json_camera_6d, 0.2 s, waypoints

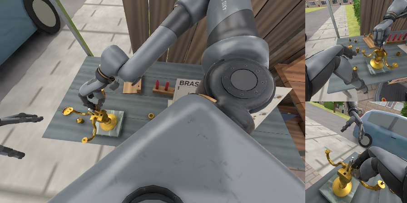R -240 21 431, -11 73 68, -98 5 -21, 3, tips 16 36 123, 24 56 124, 6 55 124, -14 43 56. L -421 116 345, 53 37 76, 4 89 -46, 96, tips 17 13 122, 29 -106 123, 6 -107 125, -18 -107 121. Base. Head -39 64. Camera 586, 0 -44 -90
{"right": {"position": [-0.240, 0.021, 0.431], "rotation": [0.187, 0.682, -0.707, -0.977, 0.050, -0.210], "gripper": 0.003, "thumb": [0.016, 0.036, 0.123], "index": [0.024, 0.056, 0.124], "middle": [0.006, 0.055, 0.124], "ring": [-0.014, 0.043, 0.056]}, "left": {"position": [-0.421, 0.116, 0.345], "rotation": [0.849, -0.270, -0.455, 0.036, 0.887, -0.460], "gripper": 0.096, "thumb": [0.017, 0.013, 0.122], "index": [0.029, -0.106, 0.123], "middle": [0.006, -0.107, 0.125], "ring": [-0.018, -0.107, 0.121]}, "base": [0.000, 0.000, 0.000], "head": [-0.678, 1.119]}

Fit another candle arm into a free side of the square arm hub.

{"right": {"position": [-0.240, 0.024, 0.437], "rotation": [0.186, 0.682, -0.707, -0.977, 0.050, -0.209], "gripper": 0.000, "thumb": [0.019, 0.054, 0.117], "index": [0.023, 0.045, 0.120], "middle": [0.006, 0.048, 0.120], "ring": [-0.014, 0.043, 0.056]}, "left": {"position": [-0.421, 0.116, 0.345], "rotation": [0.848, -0.271, -0.455, 0.036, 0.887, -0.460], "gripper": 0.096, "thumb": [0.017, 0.013, 0.122], "index": [0.029, -0.106, 0.123], "middle": [0.006, -0.107, 0.125], "ring": [-0.018, -0.107, 0.121]}, "base": [0.000, 0.000, 0.000], "head": [-0.678, 1.119]}
